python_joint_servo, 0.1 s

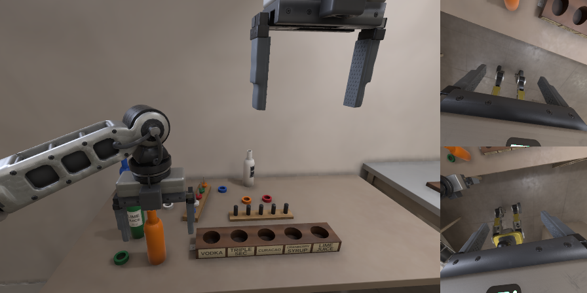R joints 158 26 -125 82 -34 104 -137, 371 -158 1302, 0 0 -100, 0 -100 0, 110. L joints 88 17 -74 82 -94 105 -116, 480 50 1040, 0 0 -100, 0 -100 0, 110. Torso joints 421. Base. Head -9 20. Camera 132 -15 1335, 93 -15 -34, -16 -99 0
right.servo_j([2.765, 0.456, -2.186, 1.428, -0.585, 1.813, -2.390])
right.gripper.move(0.110)
left.servo_j([1.544, 0.298, -1.285, 1.427, -1.638, 1.841, -2.026])
left.gripper.move(0.110)
torso.move(0.421)
base.move(0.000, 0.000, 0.000)
head.move(-0.157, 0.352)

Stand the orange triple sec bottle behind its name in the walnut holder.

right.servo_j([2.764, 0.462, -2.189, 1.447, -0.588, 1.799, -2.384])
left.servo_j([1.574, 0.306, -1.355, 1.370, -1.659, 1.758, -2.057])
left.gripper.move(0.070)
torso.move(0.426)
